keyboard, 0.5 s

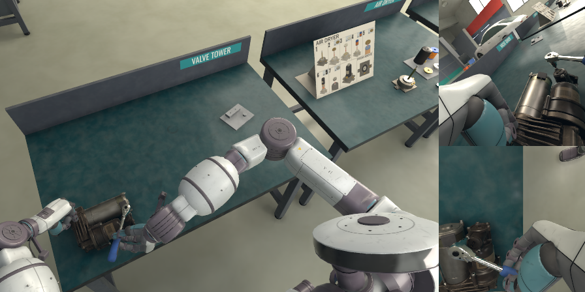R -279 1012 337, -95 32 6, 31 94 -17, 13, tips 21 41 152, 34 72 154, 10 76 154. L -462 1038 410, 6 98 19, -34 20 -92, 0, tips 30 -54 100, 25 -63 154, 8 -54 93. Base. Camera 1134, 4 81 58, 100 -5 0

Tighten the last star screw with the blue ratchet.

R> d47 w9 q26 x12
